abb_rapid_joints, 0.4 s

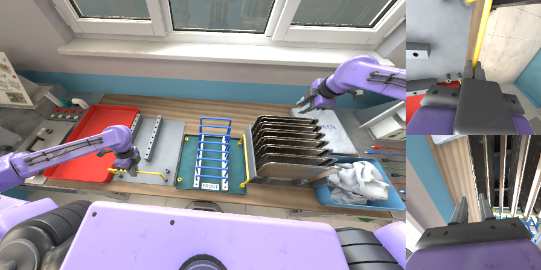R joints 154 53 19 102 -49 -67 -46, 550 -371 1116, 31 0 -95, -95 0 -31, 28. L joints 116 89 40 132 -60 -104 -14, 271 328 928, -34 0 -94, -94 1 34, 8. Torso joints 831. Base. Head 5 58. Camera 119 6 1532, 53 5 -85, 9 -100 0
T_ROB_R: MoveAbsJ [153.6,52.6,19.4,102.2,-49.1,-66.6,-45.9], vmax, fine, tool0;
T_ROB_R: g_MoveTo 27.8;
T_ROB_L: MoveAbsJ [115.8,88.6,39.6,132.4,-59.8,-104.1,-14.3], vmax, fine, tool0;
T_ROB_L: g_MoveTo 7.7;
Set_torso [830.7];
Set_base [0.0,0.0,0.0];
Set_head [5.0,58.0];

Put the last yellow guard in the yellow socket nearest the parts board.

T_ROB_R: MoveAbsJ [153.8,52.7,19.4,102.3,-49.2,-66.6,-45.8], vmax, fine, tool0;
T_ROB_L: MoveAbsJ [118.6,91.4,42.0,134.3,-54.3,-111.2,-10.7], vmax, fine, tool0;
T_ROB_L: g_MoveTo 0.0;
